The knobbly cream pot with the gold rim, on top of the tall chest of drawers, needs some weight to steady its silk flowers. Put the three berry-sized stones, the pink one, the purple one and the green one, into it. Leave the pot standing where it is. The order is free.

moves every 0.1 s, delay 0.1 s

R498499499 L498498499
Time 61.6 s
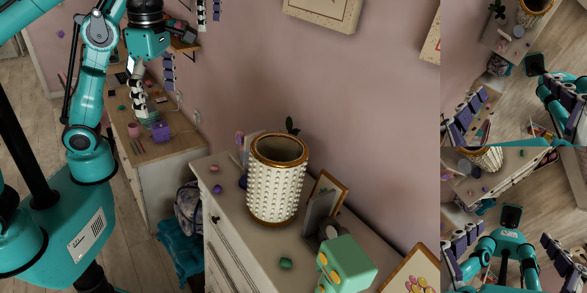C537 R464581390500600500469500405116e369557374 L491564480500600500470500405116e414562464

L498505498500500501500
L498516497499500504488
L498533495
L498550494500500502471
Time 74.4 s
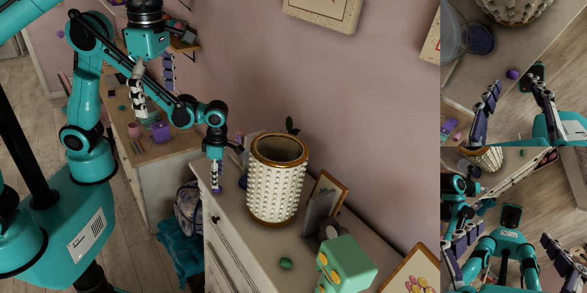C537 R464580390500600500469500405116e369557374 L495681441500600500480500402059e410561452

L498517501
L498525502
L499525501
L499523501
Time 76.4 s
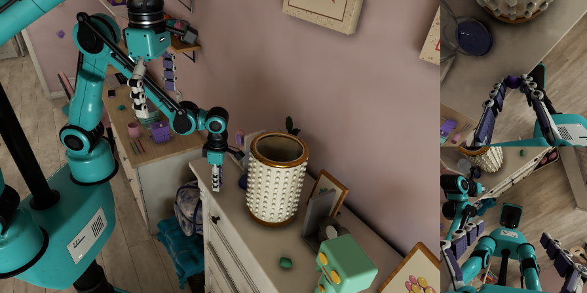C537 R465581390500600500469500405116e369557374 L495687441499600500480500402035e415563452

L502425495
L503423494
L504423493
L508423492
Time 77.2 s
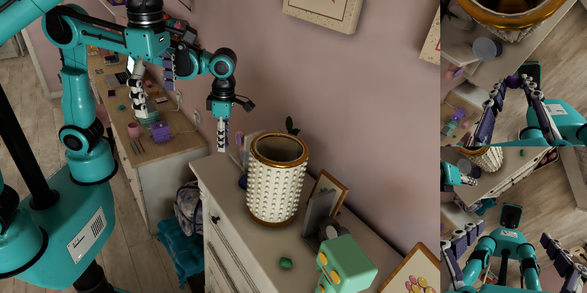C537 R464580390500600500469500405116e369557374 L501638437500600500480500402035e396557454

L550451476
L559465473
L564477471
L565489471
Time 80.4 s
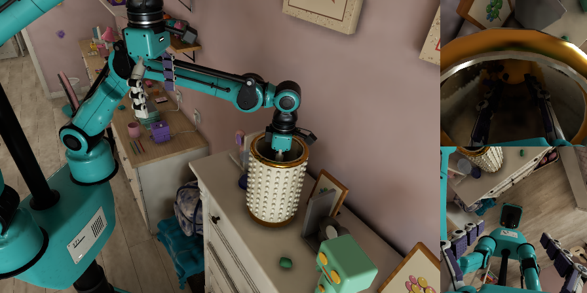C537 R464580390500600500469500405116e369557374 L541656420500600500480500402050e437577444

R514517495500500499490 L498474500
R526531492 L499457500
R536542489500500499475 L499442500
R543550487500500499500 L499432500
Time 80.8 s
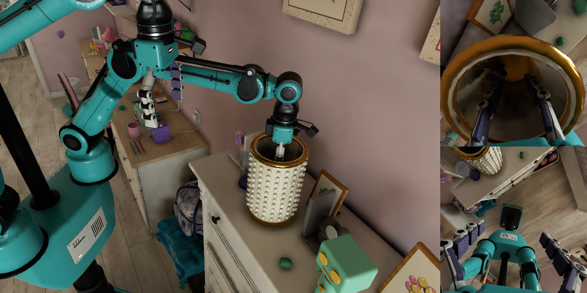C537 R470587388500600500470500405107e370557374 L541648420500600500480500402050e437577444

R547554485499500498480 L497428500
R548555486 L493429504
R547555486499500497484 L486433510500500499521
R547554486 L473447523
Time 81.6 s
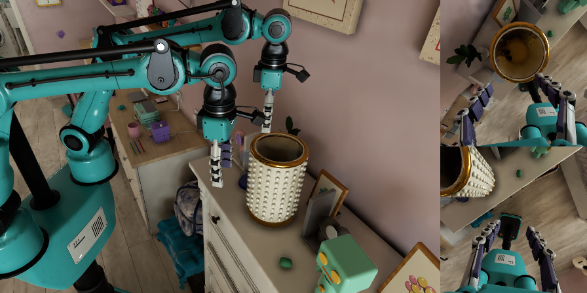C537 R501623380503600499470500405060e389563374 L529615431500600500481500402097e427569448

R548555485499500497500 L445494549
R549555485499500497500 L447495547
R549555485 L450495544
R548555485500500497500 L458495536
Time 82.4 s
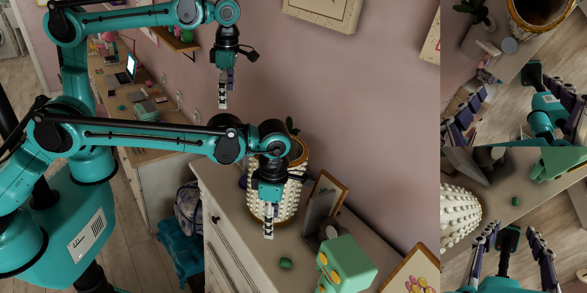C537 R532659371508600498469500405060e418584372 L503612455501600499480500402116e395557456

R534557490
R521548493
R509536496
R502521498
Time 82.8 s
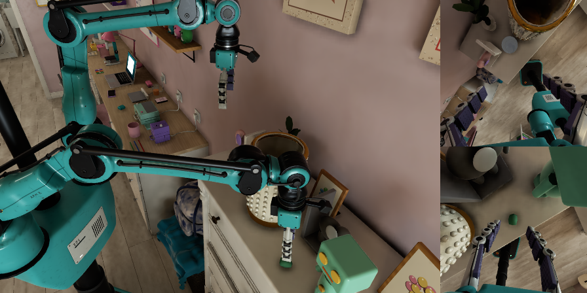C537 R543675368509600497469500405060e430600371 L503612455500600500480500402116e395557456

hold
R498502499500500499500
hold
L499499499
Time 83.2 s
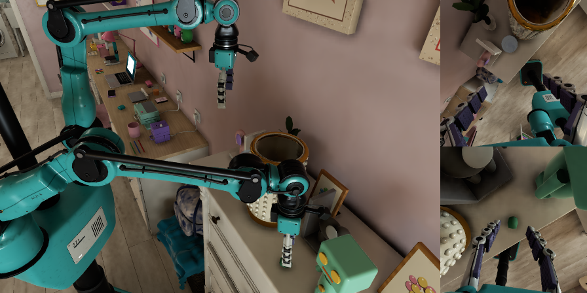C537 R544681368510599497469500405060e431602371 L502612456500600500480500402116e395557456

hold
R498503500
R497512500
R497520500
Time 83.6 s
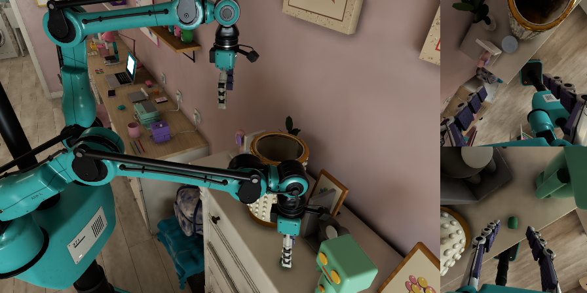C537 R544682368510599497469500405060e431602371 L503612456500600500480500402116e395557456

R497524500500501500500
R497523500
R498520500
R498515499
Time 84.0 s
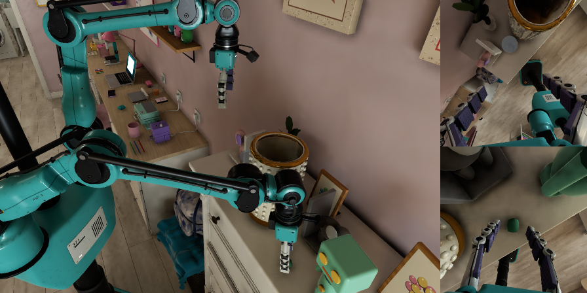C537 R544689368510599497468500405060e432603371 L503612456500600500480500402116e395557456

R498508499
hold
hold
R498498499500500500460
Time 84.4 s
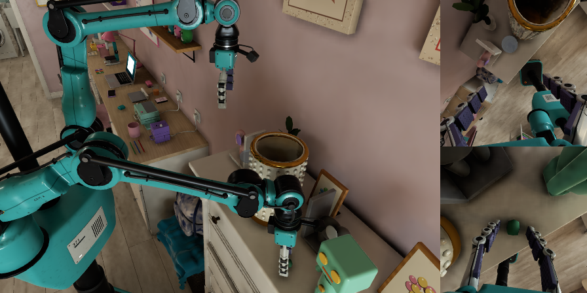C537 R543693368510599497468500405060e433605371 L503612456500600500480500402116e395557456

R498498500500500500460
R498498500500500500460
R498498500500500500460
R498498499500500500460
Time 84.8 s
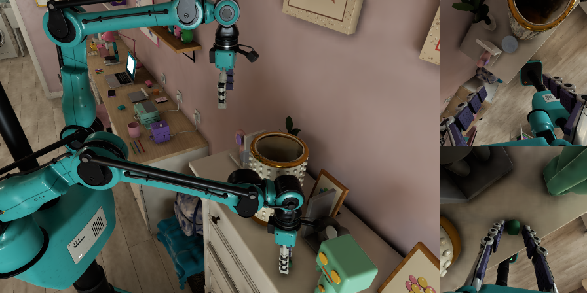C537 R543693368510599497468500405030e433605371 L503612456500600500480500402116e395557456

R499498499500500500490
R499492499500500500490
R499481499500500499490
R499464501
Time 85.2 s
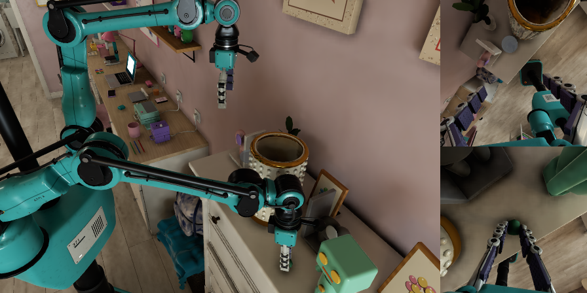C537 R544692368510599496468500405027e433605371 L503612456500600500480500402116e395557456

R499447504
R500434508
R502428513500500498500
R503426517500500496500
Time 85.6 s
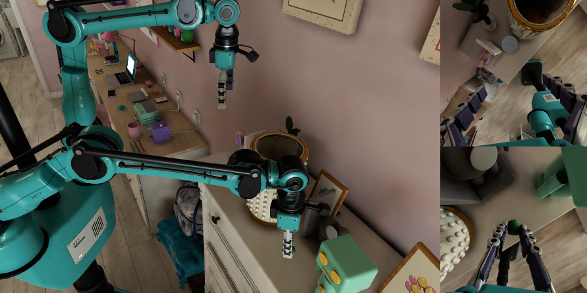C537 R544676370510599496468500405027e431601372 L502612456500600500480500402116e395557456

R505426519501500492500
R505426520501500489500
R505425520501500486500
R504425523501500484500
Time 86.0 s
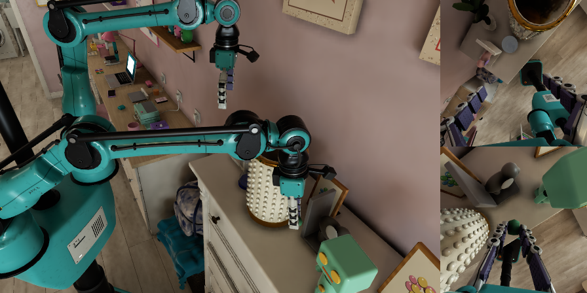C537 R546653376518598497468503405027e428596374 L503612456500600500480500402116e395557456

R503427526501500483500
R501432533502500484500
R497439542503499486500
R493451552505499490500
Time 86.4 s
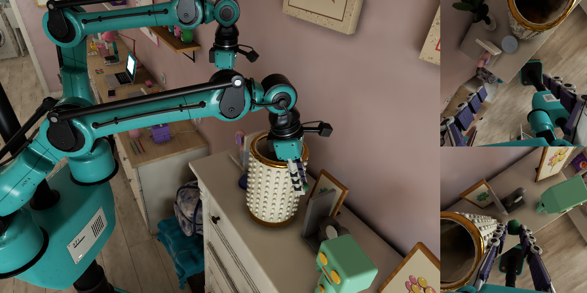C537 R547631385534594498469509405027e421587377 L502612456500600500480500402116e395557456

R487465561506499494500
R483481566507498499500
R480494567506498502500
R481502559506498504500
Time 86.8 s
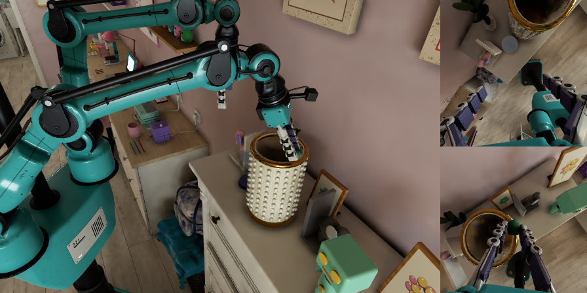C537 R544621404540592504471517406027e415582382 L502612456500600500480500402116e395557456

R484506546504499505500
R488505530
hold
hold
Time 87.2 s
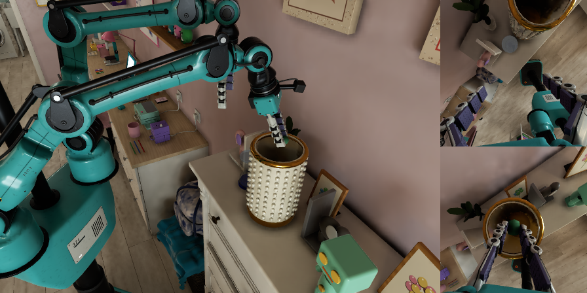C537 R540622419535593508472519406027e415583387 L503612456500600500480500402116e395557456

hold
hold
hold
hold
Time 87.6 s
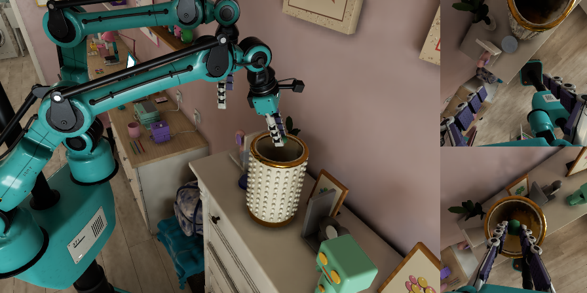C537 R539623419535593509472519406027e415583388 L502612455500600500480500402116e395557456

hold
R497498499
R496497498
hold
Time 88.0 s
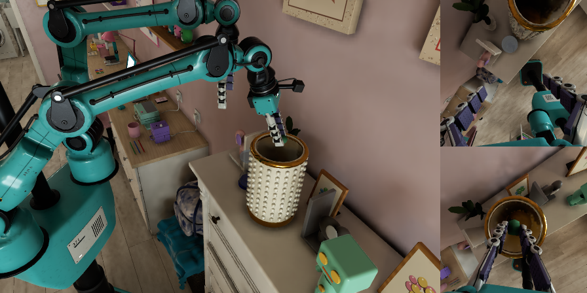C537 R539623420535593509472519406027e415583388 L503612456500600500480500402116e395557456

hold
hold
hold
R500509500500500502500
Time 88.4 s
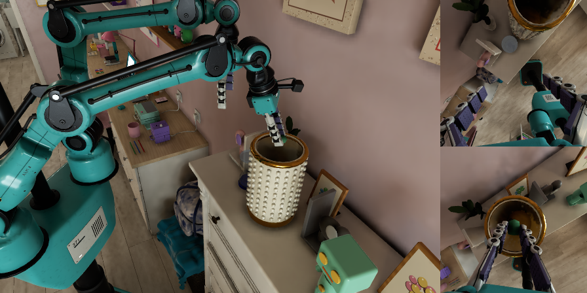C537 R539622419535593509472519406027e414582388 L502612456500600500480500402116e395557456

R502522501500500503500
R505538502499499505500
R508549502499499506500
R509555503498499506500
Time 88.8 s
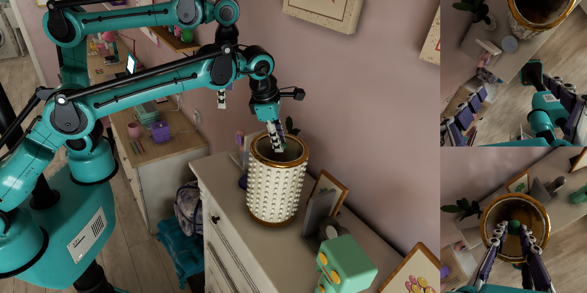C537 R540630420532595508471518406027e416584388 L502612456500600500480500402116e395557456

R509556503499500506500
R506547502499500505500
R504536501499500503514
R501521500
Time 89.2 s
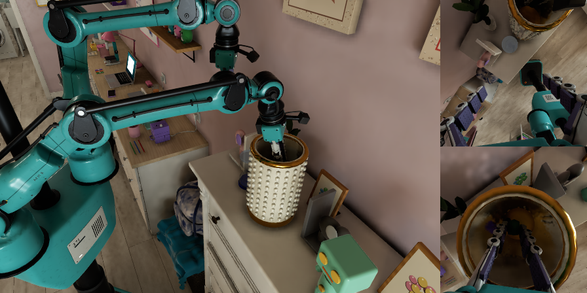C537 R544648421526596507471515406027e422592390 L503612456500600500480500402116e395557456

hold
hold
R498497499
R497488499
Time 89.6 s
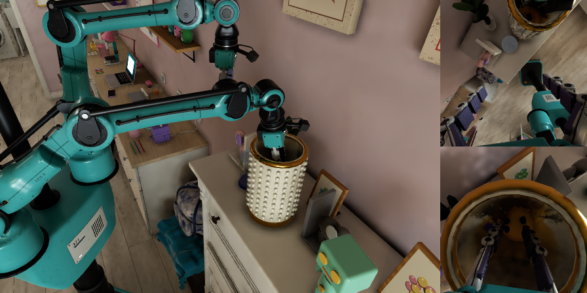C537 R544652421525597506471514405041e424594390 L502612456500600500480500402116e395557456

R495477498501500498500
R493460498501500496500
R490446497502500494500
R489435497502500493500
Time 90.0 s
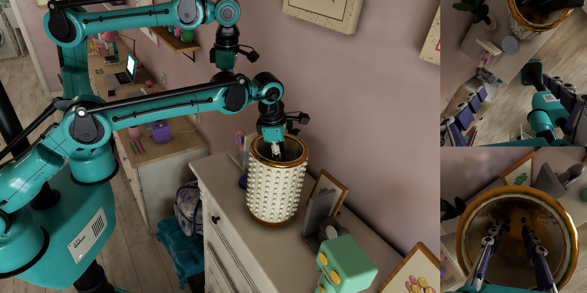C537 R543645421527596507471515405041e422592390 L503612456500600500480500402116e395557456

R487432496502500492500
R481434492
R473439487500500498535
R461452479498500506500
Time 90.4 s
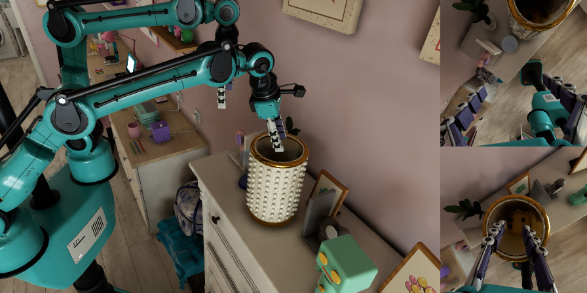C537 R539624420534594509472519406041e416584388 L502612456500600500480500402116e395557456

R452466473497500513540
R446479470496500518540
R447487470495500520540
R455491475496500517525
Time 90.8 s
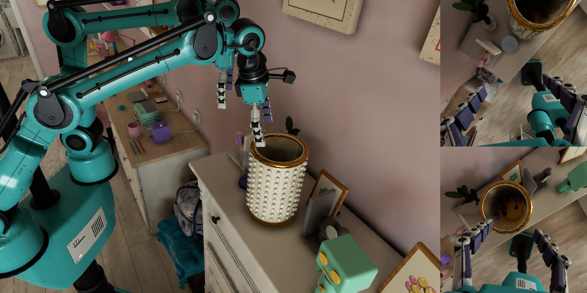C537 R525613412521597506470512405093e411579385 L502612456500600500480500402116e395557456

R466493481496500513500
R478496488498500508500
hold
hold
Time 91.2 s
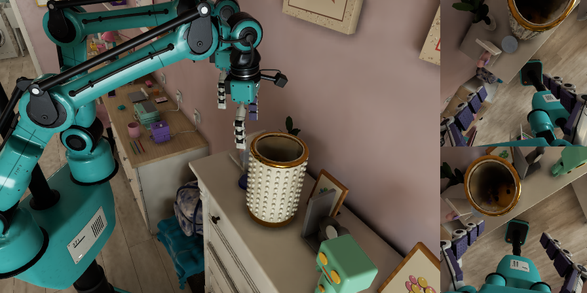C537 R515612406508600502469505405116e410577384 L503612456500600500480500402116e395557456

hold
hold
R498498499
hold
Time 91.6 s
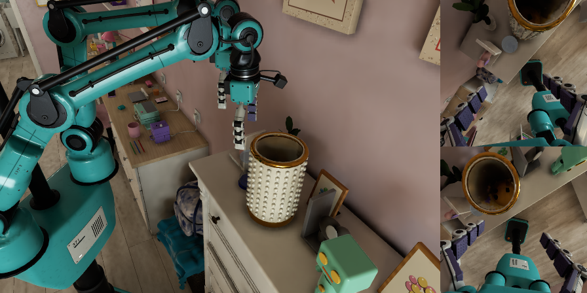C537 R515612406507600502469504405116e410577384 L503612456500600500480500402116e395557456

hold
hold
hold
hold
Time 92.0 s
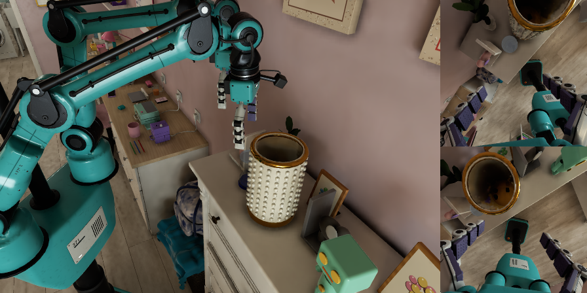C537 R515612406507600502469504405116e410577384 L502612456500600500480500402116e395557456

hold
hold
hold
hold
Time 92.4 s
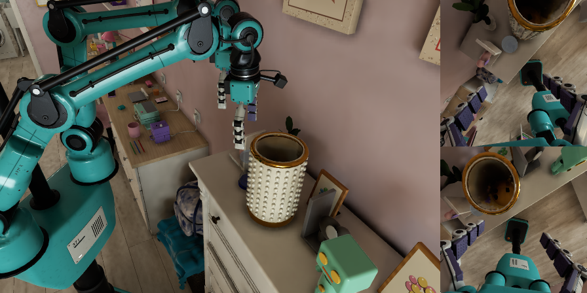C537 R515612406507600502469504405116e410577384 L503612456500600500480500402116e395557456

hold
hold
hold
hold
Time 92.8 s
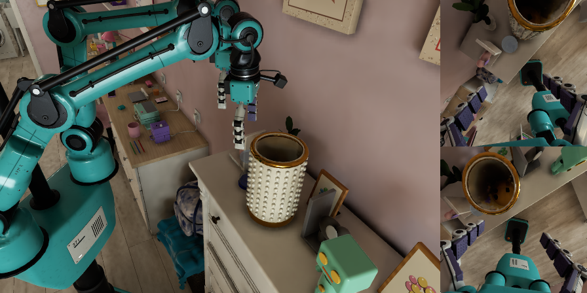C537 R515612406507600502469504405116e410577384 L503612456500600500480500402116e395557456

done
